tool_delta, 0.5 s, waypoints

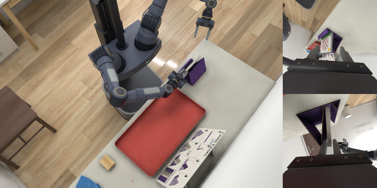R 173 1575 858, 57 33 75, -73 -21 65, 19. L 295 1539 1099, -25 70 -67, 97 17 -18, 69. Base. Camera 1694, -6 91 41, 100 7 0

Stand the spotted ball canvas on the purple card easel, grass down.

R492502438500500500516 L500500500 B500500500
